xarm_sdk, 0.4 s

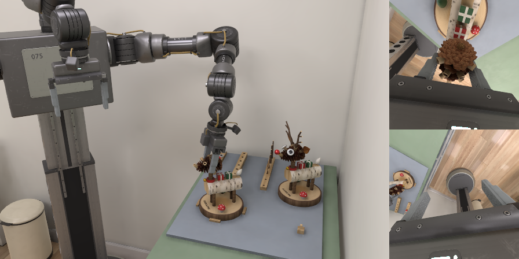R 527 4 1353, 0 0 -100, 0 -100 0, 110. L 457 412 1050, -4 -20 -98, 99 -17 0, 61. Base. Camera 1471 -126 1662, -83 40 -38, 44 90 -2
right.set_servo_cartesian([527.1, 3.8, 1353.0, 180.0, 0.0, 0.0])
right.set_gripper_position(850)
left.set_servo_cartesian([456.7, 412.4, 1049.9, -179.9, 11.7, 80.4])
left.set_gripper_position(469)
base.move(0.0, 0.0, 0.0)

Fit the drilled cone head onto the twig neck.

right.set_servo_cartesian([527.1, 3.9, 1353.0, 180.0, 0.0, 0.0])
left.set_servo_cartesian([456.8, 412.6, 1049.8, -179.9, 11.7, 80.4])
left.set_gripper_position(616)
